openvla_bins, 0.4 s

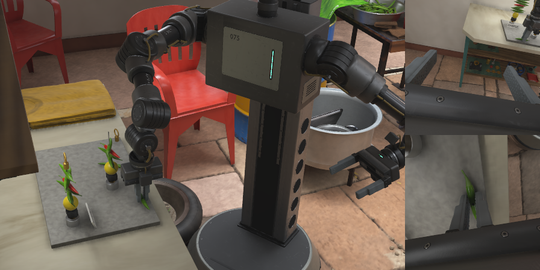R -176 179 1655, -5 81 58, 92 -19 34, 11. L 371 119 1455, -89 42 -16, -36 -45 82, 110. Camera 1040, 2 -86 -52

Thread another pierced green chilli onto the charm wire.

128 125 125 128 129 129 20 128 128 128 128 128 128 255
